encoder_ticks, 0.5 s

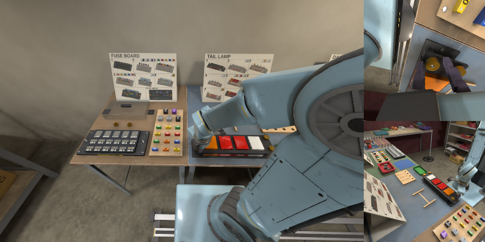R joints -47 0 -21 145 -10 40 -108, 290 111 71, 0 0 -100, 84 55 0, 35. Torso joints 431. Base. Camera 18 186 576, 66 1 -76, 2 -100 0
1518,2053,1810,3699,1933,2507,817,35,431,0,0,2048

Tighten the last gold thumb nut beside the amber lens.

1517,2059,1819,3692,1939,2509,1087,14,431,0,0,2048
